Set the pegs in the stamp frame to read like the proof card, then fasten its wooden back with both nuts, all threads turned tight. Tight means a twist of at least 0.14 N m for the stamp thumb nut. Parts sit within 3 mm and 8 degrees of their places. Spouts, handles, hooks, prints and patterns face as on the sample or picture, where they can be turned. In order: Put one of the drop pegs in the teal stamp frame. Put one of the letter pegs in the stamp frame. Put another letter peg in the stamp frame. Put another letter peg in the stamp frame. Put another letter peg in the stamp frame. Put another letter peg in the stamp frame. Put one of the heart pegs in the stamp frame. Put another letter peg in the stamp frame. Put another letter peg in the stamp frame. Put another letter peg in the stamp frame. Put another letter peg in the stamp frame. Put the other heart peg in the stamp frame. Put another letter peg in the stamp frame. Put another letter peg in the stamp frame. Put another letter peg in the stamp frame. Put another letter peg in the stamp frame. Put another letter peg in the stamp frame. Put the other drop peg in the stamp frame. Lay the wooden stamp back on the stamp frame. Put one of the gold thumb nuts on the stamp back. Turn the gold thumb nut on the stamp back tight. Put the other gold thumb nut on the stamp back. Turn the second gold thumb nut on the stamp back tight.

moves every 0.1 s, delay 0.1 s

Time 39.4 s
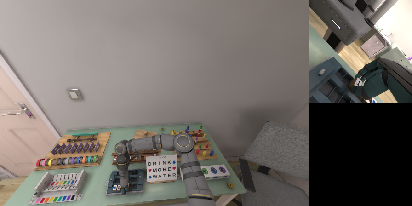C532 R464667309500600500508500400017t512525604i518553605m503554605e535604327

hold
hold
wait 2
Rt501510497i499493498m500496499
Rt499500500i500499500m500499500
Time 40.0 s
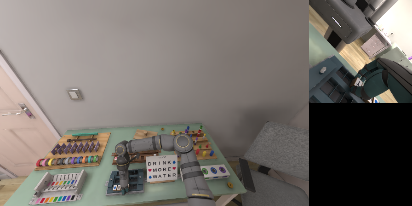C532 R464669309500600500508500400017t512525604i518554605m503554605e534604327

Rt500499500i500501500m500501500
Rt500499500i500502500m500502500
Rt500499500i500502500m500503500
Rt500498500i500503500m500503500
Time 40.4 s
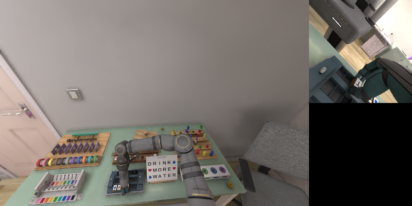C532 R464669309500600500508500400021t512522605i518555606m503556606e534604327

Rt500497500i500503500
hold
Rt501499500
hold
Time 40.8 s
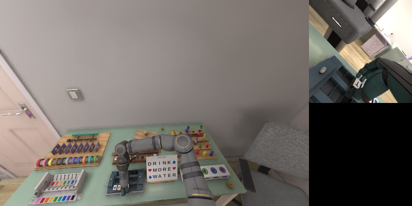C532 R464669309500600500508500400026t512520605i518559606m503558606e534604327

R501496500
R501491500
R502483502501504500500
R502475505500510500500
R504474512500521500500
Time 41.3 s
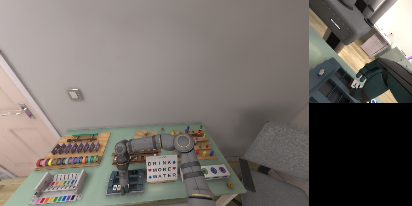C532 R464665310500600500504500400026t513520605i518559606m503558606e536602327

R506481520500534500500
R509489530500545500500e543490494
R512495539500551500500
R514498546500554501500
